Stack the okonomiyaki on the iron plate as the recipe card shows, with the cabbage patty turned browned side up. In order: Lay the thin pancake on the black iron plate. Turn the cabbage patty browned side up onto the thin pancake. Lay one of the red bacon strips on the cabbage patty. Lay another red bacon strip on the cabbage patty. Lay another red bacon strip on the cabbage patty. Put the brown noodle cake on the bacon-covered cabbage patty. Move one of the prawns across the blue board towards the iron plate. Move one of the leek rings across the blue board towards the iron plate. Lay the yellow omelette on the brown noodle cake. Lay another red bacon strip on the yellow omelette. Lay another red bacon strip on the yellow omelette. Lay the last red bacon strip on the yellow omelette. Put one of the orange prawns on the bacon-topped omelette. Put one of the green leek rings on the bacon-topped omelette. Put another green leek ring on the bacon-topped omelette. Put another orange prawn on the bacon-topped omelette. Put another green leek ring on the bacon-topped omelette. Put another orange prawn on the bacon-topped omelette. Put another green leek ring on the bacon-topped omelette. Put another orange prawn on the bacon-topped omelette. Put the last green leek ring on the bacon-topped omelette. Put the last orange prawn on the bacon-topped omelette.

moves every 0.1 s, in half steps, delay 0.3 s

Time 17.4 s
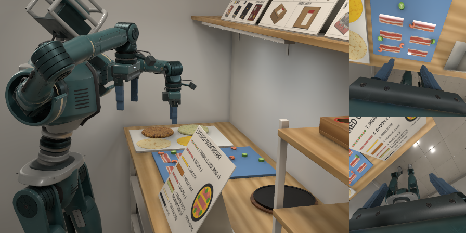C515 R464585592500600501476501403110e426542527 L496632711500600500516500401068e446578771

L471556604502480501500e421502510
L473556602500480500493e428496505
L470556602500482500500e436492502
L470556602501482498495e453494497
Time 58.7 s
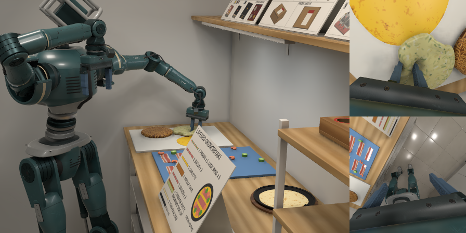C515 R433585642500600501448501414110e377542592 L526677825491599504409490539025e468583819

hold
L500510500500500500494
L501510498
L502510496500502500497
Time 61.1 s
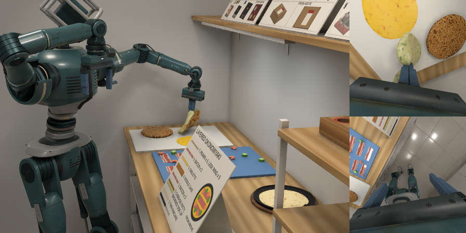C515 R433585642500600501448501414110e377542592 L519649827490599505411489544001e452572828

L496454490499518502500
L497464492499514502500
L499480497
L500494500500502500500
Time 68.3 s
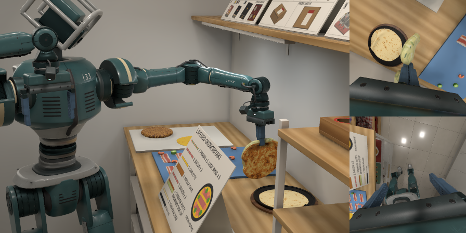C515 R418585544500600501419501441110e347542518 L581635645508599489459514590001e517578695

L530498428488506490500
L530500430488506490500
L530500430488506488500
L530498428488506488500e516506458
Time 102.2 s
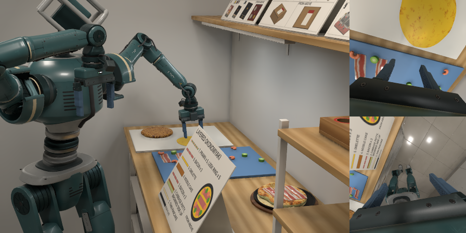C515 R447585578500600501447501415110e391542528 L514661768511599503594489531065e453555765

B482516561
B484514553
B487511543
B491509533
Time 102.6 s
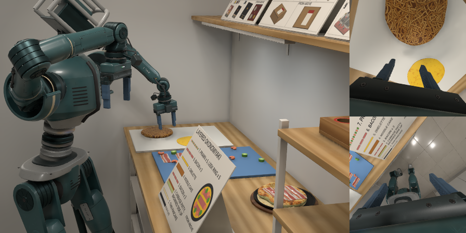C515 R458585601500600501466500406110e413542541 L483661801510599505586489550065e424555785

B495506521
B498502509
hold
hold
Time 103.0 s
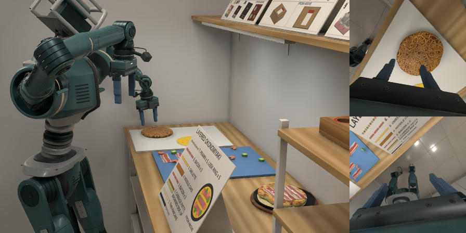C515 R461585614500600501476500403110e423542549 L464661815509599506580489559065e408555793

hold
hold
L500526497
L499550492
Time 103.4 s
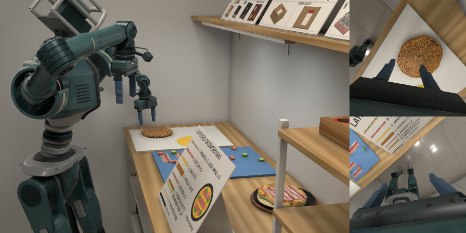C515 R461585614500600501476501403110e423542549 L464661815509599506580489559065e408555793

L499560492
L499556494
L500542497
L498528499500500500493
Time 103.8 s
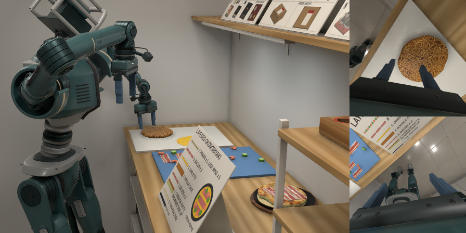C515 R461585614500600501476501403110e423542549 L464670814509599506580489559065e412559794

L503516503
L505510504500500503493
L506510505499502502493
L508510506499502502493
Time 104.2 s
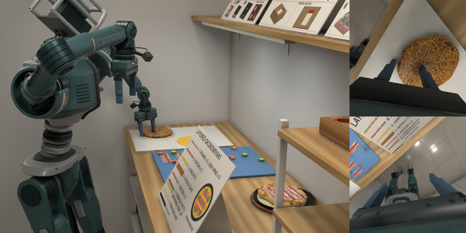C515 R461585614500600501476501403110e423542549 L465676814510599507580488559058e416562795

L508510506499500502493
L509510505497500503493
L510510506497500503493
L512512507499500502493
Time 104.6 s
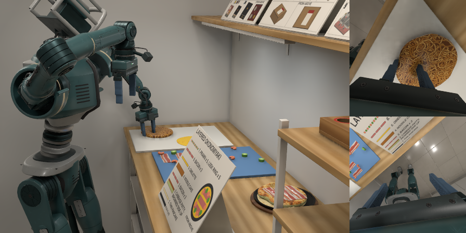C515 R461585614500600501476501403110e423542549 L466677815510599507580488559045e417563796

L512512507499500502493
L512512507499500502493
L514514509499500502493
L514514509499500502493
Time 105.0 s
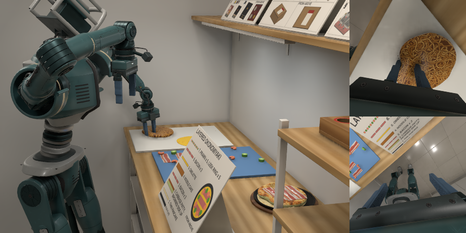C515 R461585613500600501476501403110e423542549 L468677817509599507580488559033e418565796

L510514506499500502493
L507514504499500502493
L504514501499500502493
hold
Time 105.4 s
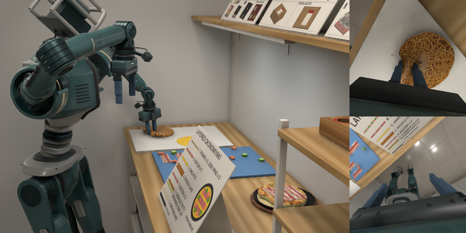C515 R461585613500600501476501403110e423542549 L470677818509599507580488559022e420566796

L503514500499500502493
hold
L500514500499502502494
hold
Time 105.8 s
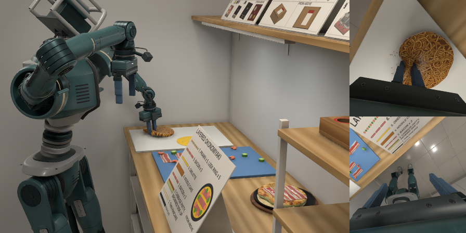C515 R461585613500600501476501403110e423542549 L470677818510599507580488559015e420566796

L500514497497500503496
hold
L498514499497500503496
hold
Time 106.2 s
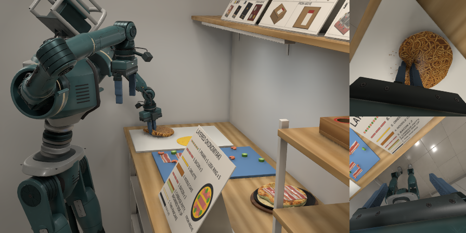C515 R461585613500600501476501403110e423542549 L470677819510599507580488559011e420566796

hold
hold
L498514496499500502497
L498514496499500502497
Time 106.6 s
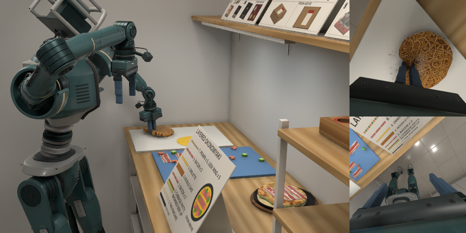C515 R461585613500600501476501403110e423542549 L470677819510599507580488559009e420566796

L497514497497500503497
L497514497497500503497
L497514497497500503497
hold
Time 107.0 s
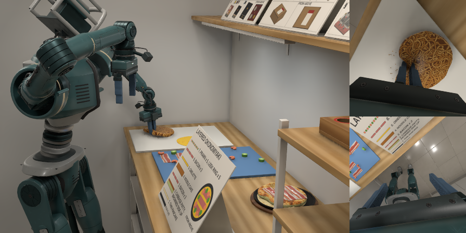C515 R461585614500600501476501403110e423542549 L470677819510599507580487559009e420566796

L497514497497502503497
hold
hold
L500502497
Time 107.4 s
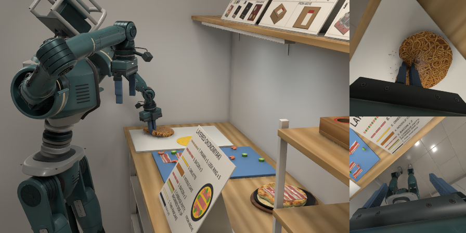C515 R461585614500600501476501403110e423542549 L471677819510599507580487559008e420566796

L501488498
L503478503
L503468503499500502497
L506462502e480492499
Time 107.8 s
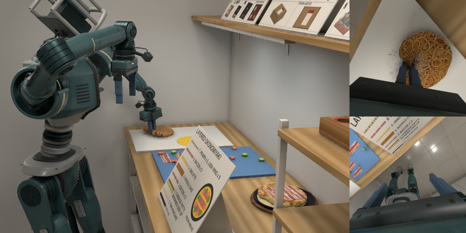C515 R461585614500600501476501403110e423542549 L471676819510599507580488559008e419565796

L508458506
L510454506
L510452506
L510452506
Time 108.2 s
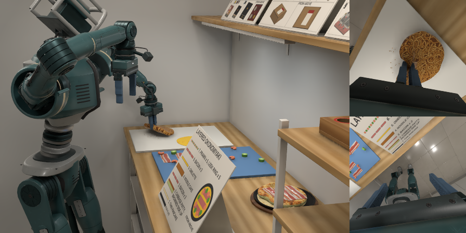C515 R461585614500600501476501403110e423542549 L472668820509599506580489559007e415563796

L509452508
L512452507
L516452506
L517454504501498498500
